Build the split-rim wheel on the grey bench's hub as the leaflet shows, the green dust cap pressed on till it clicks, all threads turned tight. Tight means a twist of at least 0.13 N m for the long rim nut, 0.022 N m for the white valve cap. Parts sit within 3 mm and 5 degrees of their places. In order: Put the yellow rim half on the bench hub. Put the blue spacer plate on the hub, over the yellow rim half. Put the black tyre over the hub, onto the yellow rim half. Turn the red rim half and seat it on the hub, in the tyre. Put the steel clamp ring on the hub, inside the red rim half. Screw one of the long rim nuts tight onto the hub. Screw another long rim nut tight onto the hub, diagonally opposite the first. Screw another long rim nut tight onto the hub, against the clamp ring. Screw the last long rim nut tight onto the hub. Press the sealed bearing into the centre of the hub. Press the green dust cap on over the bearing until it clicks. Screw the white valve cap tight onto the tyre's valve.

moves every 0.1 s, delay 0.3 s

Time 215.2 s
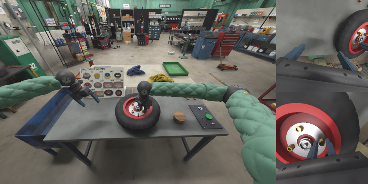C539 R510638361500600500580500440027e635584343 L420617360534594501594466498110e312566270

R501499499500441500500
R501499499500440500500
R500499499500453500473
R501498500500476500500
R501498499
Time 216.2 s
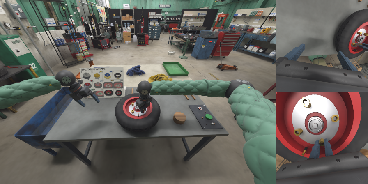C539 R510638362500600500576500565016e635575345 L420617360534594501594466498110e312566270

R501499499500523500500
R501499499500546500500
R501499499500559500500e499511499
R501499499500559501500
R501499499500559500500
R501499499500559500500
R501499499500559500500
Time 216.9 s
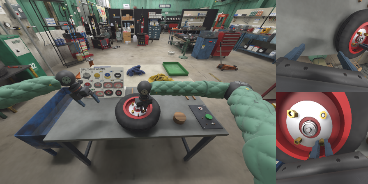C539 R510638361500600500598500520016e635578344 L420617360534594501594466499110e312566270

R501499499500559500500
R501499499500560500500e497511499
R501499499500559500500
R501499499500559500500
R501499499500558500500
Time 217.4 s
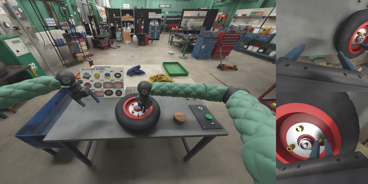C539 R510638361500600500567500426016e635585343 L420617360534594501594466498110e312566270

R501499499500560500500
R501499499500560500500
R501499499500559500500
R501498499500559500500
R501498499500558500500
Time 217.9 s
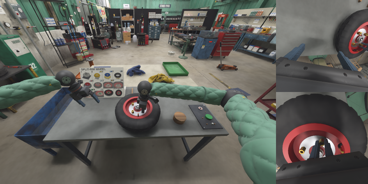C539 R510638362500600500470500405016e635591341 L420617360534594501594466498110e312566270

R501498498500559500500e495513498
R501498498500559500500
R501498498500559500500
R501498498500558500500
R501498498500559500500
